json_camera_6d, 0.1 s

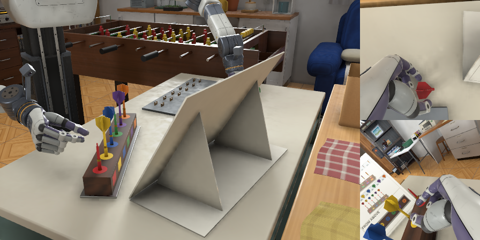R -228 35 785, 96 26 8, -4 40 -92, 7, tips 15 31 124, 15 63 126, 7 43 74, -10 40 66, -22 39 59. L 172 -22 1116, -45 89 1, -89 -45 -5, 27, tips 15 -18 124, 15 -75 125, 6 -44 74, -10 -40 66, -21 -39 60. Base. Camera 448, 0 -92 -40
{"right": {"position": [-0.228, 0.035, 0.785], "rotation": [0.272, -0.880, -0.390, -0.036, 0.396, -0.918], "gripper": 0.007, "thumb": [0.015, 0.031, 0.124], "index": [0.015, 0.063, 0.126], "middle": [0.007, 0.043, 0.074], "ring": [-0.010, 0.040, 0.066], "little": [-0.022, 0.039, 0.059]}, "left": {"position": [0.172, -0.022, 1.116], "rotation": [0.036, 0.031, -0.999, -0.893, -0.448, -0.046], "gripper": 0.027, "thumb": [0.015, -0.018, 0.124], "index": [0.015, -0.075, 0.125], "middle": [0.006, -0.044, 0.074], "ring": [-0.010, -0.040, 0.066], "little": [-0.021, -0.039, 0.060]}, "base": [0.000, 0.000, 0.000]}

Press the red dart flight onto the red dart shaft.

{"right": {"position": [-0.228, 0.036, 0.785], "rotation": [0.273, -0.879, -0.390, -0.037, 0.396, -0.917], "gripper": 0.008, "thumb": [0.015, 0.031, 0.124], "index": [0.016, 0.063, 0.126], "middle": [0.007, 0.043, 0.074], "ring": [-0.010, 0.040, 0.065], "little": [-0.021, 0.039, 0.059]}, "left": {"position": [0.170, -0.019, 1.117], "rotation": [0.036, 0.034, -0.999, -0.891, -0.451, -0.047], "gripper": 0.026, "thumb": [0.015, -0.020, 0.124], "index": [0.015, -0.074, 0.125], "middle": [0.006, -0.044, 0.074], "ring": [-0.010, -0.040, 0.066], "little": [-0.021, -0.039, 0.060]}, "base": [0.000, 0.000, 0.000]}
